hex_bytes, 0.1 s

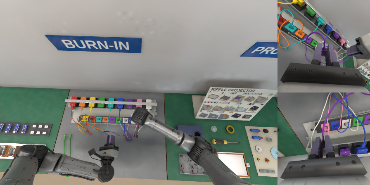R 5 764 103, 0 100 -1, -100 0 5, 11. L -165 749 6, 0 31 95, 87 -47 16, 15. Base. Head 0 69. Camera 942, 0 93 36, 100 0 0

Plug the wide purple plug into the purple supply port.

7FD87B80F800800800FEB81B79E8197B6895956FFF800800800800800
